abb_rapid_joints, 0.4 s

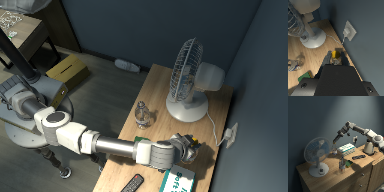R joints 23 69 68 35 -28 71 -55, 760 59 226, 32 56 -76, 87 -49 0, 30. Torso joints 377. Camera 721 -240 1032, -22 44 -87, 93 37 -4
MoveAbsJ [22.8,68.8,68.2,34.7,-28.4,70.9,-54.9], vmax, fine, tool0;
g_MoveTo 30.4;
Set_torso [377.0];

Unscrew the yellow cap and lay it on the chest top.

MoveAbsJ [23.1,68.8,68.2,35.6,-28.4,70.4,-54.8], vmax, fine, tool0;
g_MoveTo 46.5;
